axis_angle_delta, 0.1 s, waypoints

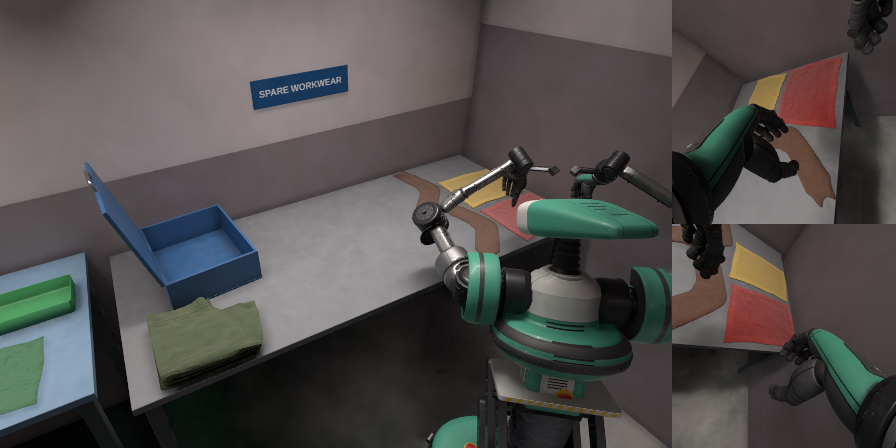R 567 -145 212, 0 -3 -100, 98 17 0, 48, tips 15 15 125, 21 79 126, 4 78 126, -13 79 121, -27 81 109. L 574 62 210, 1 4 -100, -98 20 -1, 48, tips 15 -15 124, 21 -78 125, 4 -78 125, -13 -78 122, -28 -81 109. Base. Camera -856 360 1003, 81 20 -55, 21 -98 -4

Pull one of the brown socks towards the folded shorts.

right position: 0.1 0.1 0.0; gripper: 4.8; thumb: 0.0 -0.1 0.0; middle: 0.0 0.1 0.0; ring: 0.0 0.0 0.0; little: 0.0 0.0 0.0
left position: 1.1 1.6 0.1; rotation: -0.91 0.03 0.41 0.1; gripper: 4.4; thumb: 0.0 -0.2 0.0; index: 0.0 0.1 0.0; middle: 0.0 -0.1 0.0; ring: 0.0 0.1 0.0; little: 0.1 0.1 0.0
base: 0.0 0.0 0.0
